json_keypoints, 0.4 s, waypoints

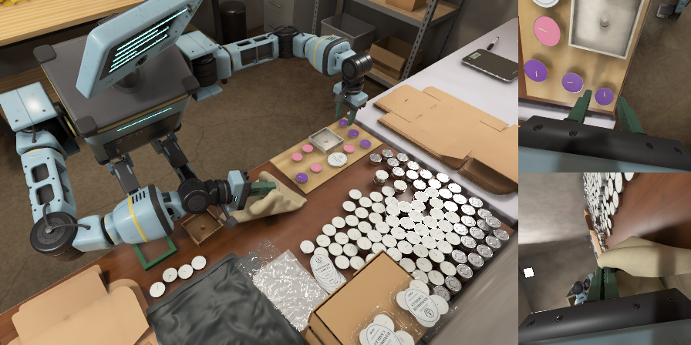R 569 176 107, 29 92 -25, -8 -24 -97, 3. L 441 610 43, -1 0 -100, -100 -1 1, 46. Base. Camera 988 -159 789, -53 38 -76, 60 80 -2
{"right": {"points": [533.5, 65.0, 136.5, 569.6, 178.5, 117.8, 567.8, 173.0, 95.3]}, "left": {"points": [442.4, 609.8, 163.1, 408.1, 610.1, 43.5, 474.4, 610.8, 42.8]}, "base": [0.0, 0.0, 0.000]}

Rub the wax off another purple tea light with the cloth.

{"right": {"points": [533.4, 65.1, 136.8, 569.7, 178.6, 118.2, 567.8, 172.9, 95.0]}, "left": {"points": [441.7, 609.7, 146.1, 408.0, 616.9, 26.5, 473.0, 603.8, 25.8]}}
